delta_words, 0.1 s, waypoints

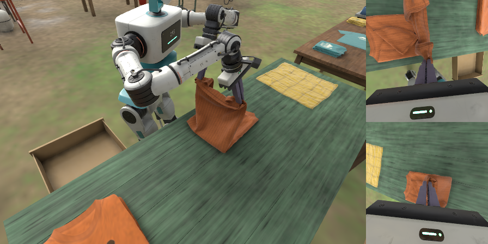R 254 480 620, 40 91 10, -64 36 -68, 5. L 104 479 781, -13 95 -28, -69 -29 -66, 3. Base. Camera 1544, 3 71 71, 100 -4 0

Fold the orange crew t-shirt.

R left 9 near 10 ccw 1 open 2 L left 5 up 1 near 5 ccw 1 close 3 B500500510
